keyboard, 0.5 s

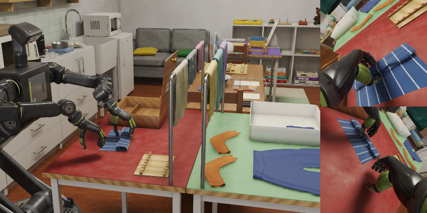R -307 693 1632, 0 100 0, 89 0 46, 50, tips 15 14 125, 21 79 126, 4 80 125, -12 80 122, -27 82 109. L -184 712 1817, 0 100 -3, -100 0 8, 44, tips 15 -17 124, 21 -76 125, 4 -77 125, -13 -76 121, -28 -78 109. Base. Camera 1527, 0 30 95, 100 1 0

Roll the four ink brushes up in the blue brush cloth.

L> a8 r21 w1 little 0 -1 1
